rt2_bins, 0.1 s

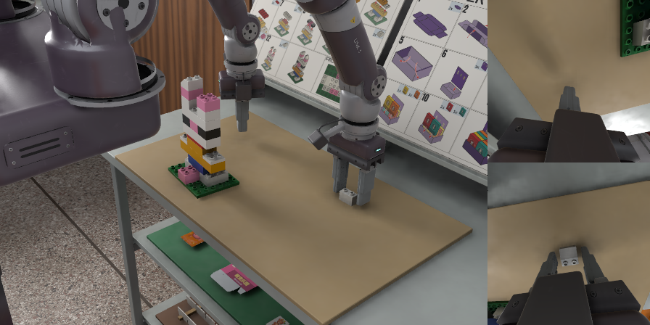R 523 -185 29, -1 0 -100, 3 -100 0, 48. L 518 143 45, 0 0 -100, -85 53 0, 0. Base. Camera -222 -811 639, 53 68 -50, 79 -62 -1

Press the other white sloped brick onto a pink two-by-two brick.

0 128 128 128 128 128 128 124 128 128 128 128 128 128 255 128 128 128
